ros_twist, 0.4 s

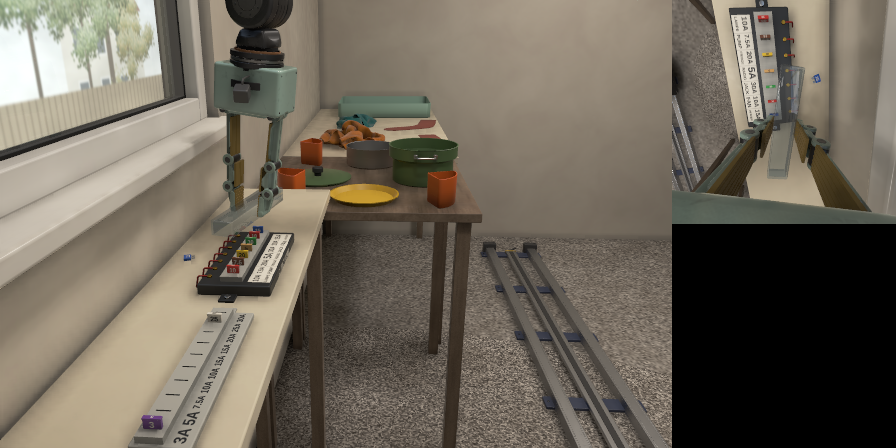R 961 -274 85, 11 -4 -99, 96 -24 12, 41. Camera 734 696 376, 7 -94 -33, -100 -7 -1

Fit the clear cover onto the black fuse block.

twist: {linear: {x: -0.032, y: 0.208, z: -0.006}, angular: {x: -0.01, y: 0.00, z: 0.45}}
gripper: {position: 0.036}
